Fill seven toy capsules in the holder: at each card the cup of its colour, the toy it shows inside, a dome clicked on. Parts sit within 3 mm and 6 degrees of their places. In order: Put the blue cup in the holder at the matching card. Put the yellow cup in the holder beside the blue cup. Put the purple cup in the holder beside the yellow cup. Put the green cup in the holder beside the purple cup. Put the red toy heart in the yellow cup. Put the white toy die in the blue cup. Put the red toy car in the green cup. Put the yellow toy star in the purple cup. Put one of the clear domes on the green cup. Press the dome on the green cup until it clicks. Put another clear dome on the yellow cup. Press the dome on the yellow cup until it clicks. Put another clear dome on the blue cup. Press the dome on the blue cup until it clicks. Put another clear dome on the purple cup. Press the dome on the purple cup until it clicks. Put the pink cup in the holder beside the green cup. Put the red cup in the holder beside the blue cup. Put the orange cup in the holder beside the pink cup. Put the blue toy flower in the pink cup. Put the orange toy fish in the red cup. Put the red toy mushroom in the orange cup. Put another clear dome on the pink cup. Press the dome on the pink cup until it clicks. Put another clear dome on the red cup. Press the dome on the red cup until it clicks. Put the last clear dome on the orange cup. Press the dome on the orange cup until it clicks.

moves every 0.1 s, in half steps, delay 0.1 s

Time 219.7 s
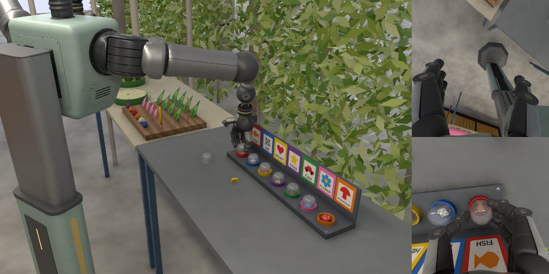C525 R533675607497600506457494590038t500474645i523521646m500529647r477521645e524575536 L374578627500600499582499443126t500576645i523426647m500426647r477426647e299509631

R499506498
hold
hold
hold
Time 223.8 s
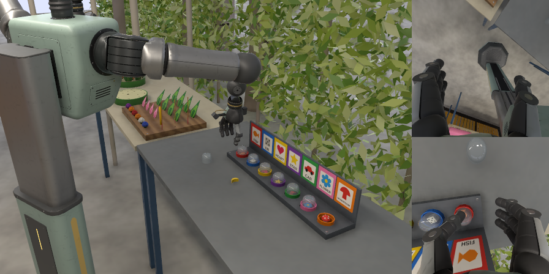C525 R519667612494599513457486589057t500462645i523536647m500536646r477536646e525574534 L374578627500600499582499443126t500576645i523426647m500426647r477426647e299509631

R399504465491500497500
R408516468492500496500
R426526473493500497500
R456530482494500499500
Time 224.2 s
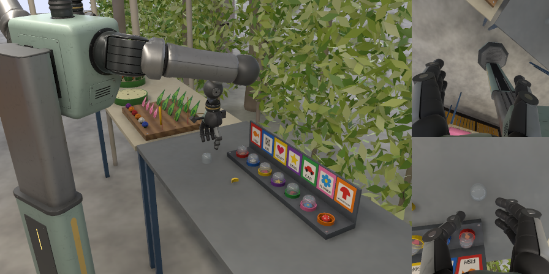C525 R499670605498600507457493590057t500462645i523536647m500536646r477536646e524576534 L374578627500600499582499443126t500576645i523426647m500426647r477426647e299508631

R480526492
R493516497
hold
hold
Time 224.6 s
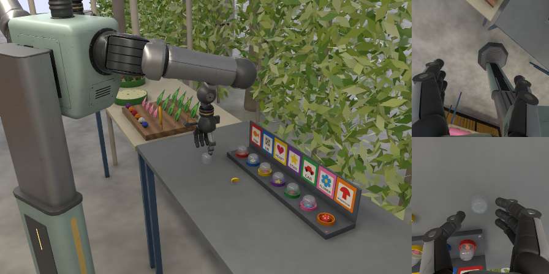C525 R495674604498600505457495590057t500462645i523536647m500536646r477536646e523580537 L374578627500600499582499443126t500576645i523426647m500426647r477426647e299508631

hold
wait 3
R501510497
R502522499
R501534497e494510509
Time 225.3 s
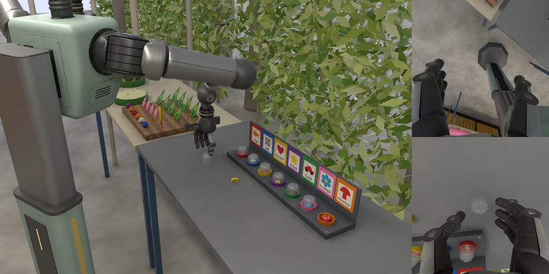C525 R495676604498600505457495590057t500462645i523536647m500536646r477536646e523580536 L374578627500600499582499443126t500576645i523426647m500426647r477426647e299508631

R499538498t500502500i500498500m500498500r500498500
R499532498499500498500t500505500i500495500m500495500r500495500
R499520498t500509500i500491500m500492500r500492500
R499510498t500511500i500489500m500489500r500489500
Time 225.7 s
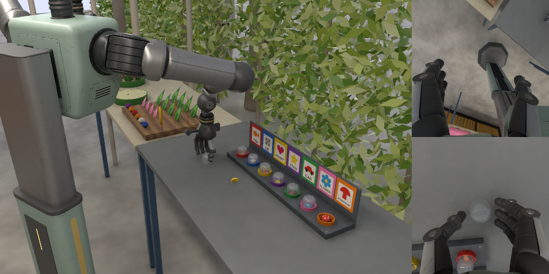C525 R495683604498600504457495590052t500464645i523533647m500534646r477533646e521583538 L374578627500600499582499443126t500576645i523426647m500426647r477426647e299508631

Rt500512500i500488500m500488500r500488500
Rt500512500i500489500m500489500r500489500
Rt500502499i500501500m500500499r500501500
Rt500505497i500502499m500498498r500503499
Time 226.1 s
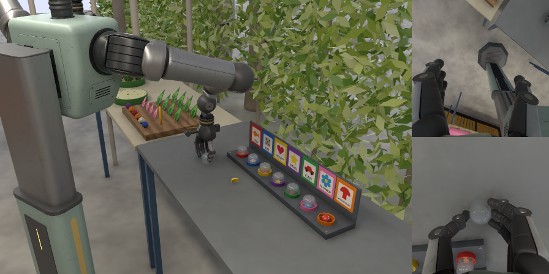C525 R495683604498600504457495590038t500472646i523521647m500527648r477521647e521583538 L374578627500600499582499443126t500576645i523426647m500426647r477426647e299508631

Rm500497498
R499498498t500508498i500497499m500492499r500497499
R501482497m500491499
R502462496t500506499m500490499r500497500
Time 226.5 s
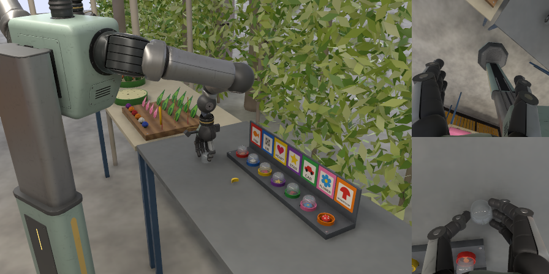C525 R495683604498600504457495590038t500474644i523522646m500529647r477523646e521583538 L374578627500600499582499443126t500576645i523426647m500426647r477426647e299508631

R513442484
R529428468e528446459
R546436447501500502500e532438440
R559456431e528454420
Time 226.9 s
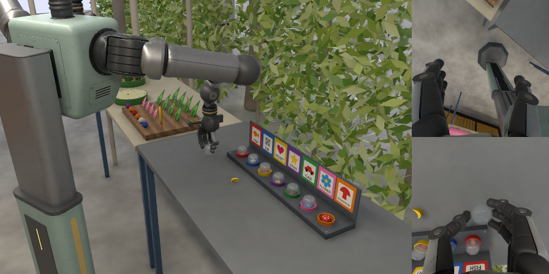C525 R500670599498600505457495590038t500474645i523520646m500529647r477521646e525576533 L374578627500600499582499443126t500576645i523426647m500426647r477426647e299509631

R567474421
R569488417
R569496417
R568500418
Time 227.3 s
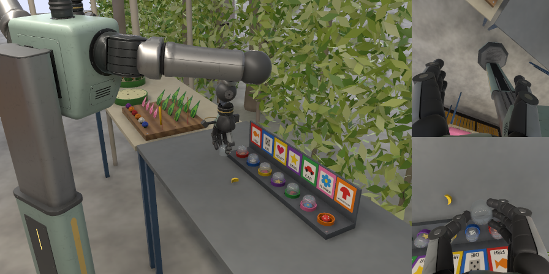C525 R514665582498600505457494590037t500474645i523520646m500529647r477521646e529569513 L374578627500600499582499443126t500576645i523426647m500426647r477426647e299509631

R569500417
R569500417
R569498417
R569498417
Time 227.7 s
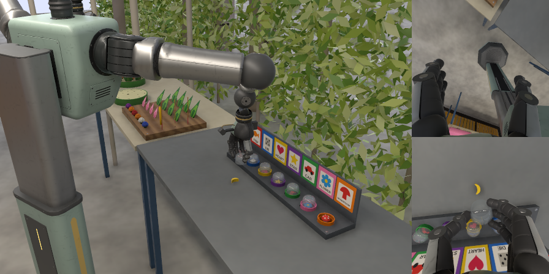C525 R529665564497600505457494590037t500474645i523520646m500529647r477521646e529566495 L374578627500600499582499443126t500576645i523426647m500426647r477426647e299509631

R569500417
R569500417
R569500417
R569500417
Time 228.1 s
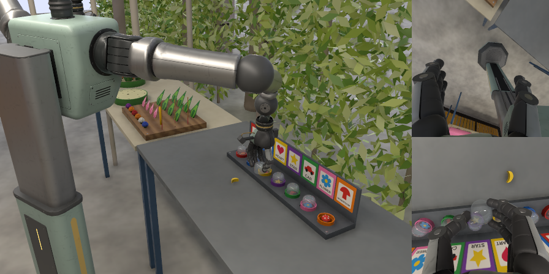C525 R545665546497600505457494590037t500474645i523520646m500529647r477521646e525564480 L374578627500600499582499443126t500576645i523426647m500426647r477426647e299509631

R568498415
R566498416
R568500418
R568500418
